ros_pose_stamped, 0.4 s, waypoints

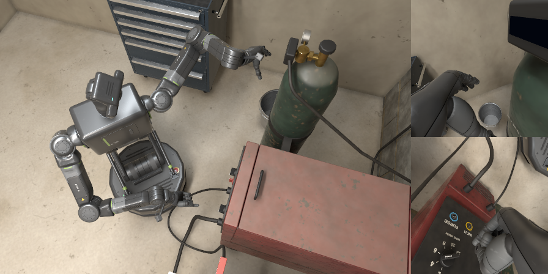R 463 181 722, 54 83 -14, -24 -1 -97, 0, tips 21 44 80, 17 48 124, 6 43 74, -10 41 66, -23 39 60. L 163 677 1171, 29 43 -85, 66 -73 -15, 96, tips 15 12 123, 21 -106 124, 4 -106 125, -13 -107 122, -28 -103 103. Camera 803 91 2205, -40 18 -90, 46 89 -2
right_pose: {position: {x: 0.4628, y: 0.1807, z: 0.7218}, orientation: {x: -0.698, y: 0.286, z: -0.126, w: 0.644}}
right_gripper: {position: 0.0000}
right_thumb: {thumb_x: 0.0212, thumb_y: 0.0445, thumb_z: 0.0804}
right_index: {index_x: 0.0172, index_y: 0.0475, index_z: 0.1244}
right_middle: {middle_x: 0.0063, middle_y: 0.0434, middle_z: 0.0744}
right_ring: {ring_x: -0.0103, ring_y: 0.0406, ring_z: 0.0662}
right_little: {little_x: -0.0226, little_y: 0.0391, little_z: 0.0601}
left_pose: {position: {x: 0.1628, y: 0.6769, z: 1.1708}, orientation: {x: -0.905, y: -0.327, z: -0.218, w: 0.161}}
left_gripper: {position: 0.0960}
left_thumb: {thumb_x: 0.0150, thumb_y: 0.0122, thumb_z: 0.1228}
left_index: {index_x: 0.0214, index_y: -0.1061, index_z: 0.1241}
left_middle: {middle_x: 0.0040, middle_y: -0.1064, middle_z: 0.1253}
left_ring: {ring_x: -0.0126, ring_y: -0.1069, ring_z: 0.1220}
left_little: {little_x: -0.0280, little_y: -0.1030, little_z: 0.1030}

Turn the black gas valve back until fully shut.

right_pose: {position: {x: 0.4624, y: 0.1805, z: 0.8235}, orientation: {x: -0.698, y: 0.287, z: -0.126, w: 0.644}}
right_thumb: {thumb_x: 0.0212, thumb_y: 0.0446, thumb_z: 0.0804}
right_index: {index_x: 0.0172, index_y: 0.0475, index_z: 0.1247}
right_middle: {middle_x: 0.0062, middle_y: 0.0432, middle_z: 0.0747}
right_ring: {ring_x: -0.0103, ring_y: 0.0406, ring_z: 0.0661}
right_little: {little_x: -0.0222, little_y: 0.0388, little_z: 0.0603}
left_pose: {position: {x: 0.1643, y: 0.6776, z: 1.2734}, orientation: {x: -0.905, y: -0.327, z: -0.218, w: 0.161}}
left_thumb: {thumb_x: 0.0153, thumb_y: 0.0122, thumb_z: 0.1232}
left_index: {index_x: 0.0214, index_y: -0.1061, index_z: 0.1242}
left_middle: {middle_x: 0.0041, middle_y: -0.1065, middle_z: 0.1256}
left_ring: {ring_x: -0.0126, ring_y: -0.1071, ring_z: 0.1220}
left_little: {little_x: -0.0282, little_y: -0.1045, little_z: 0.1025}
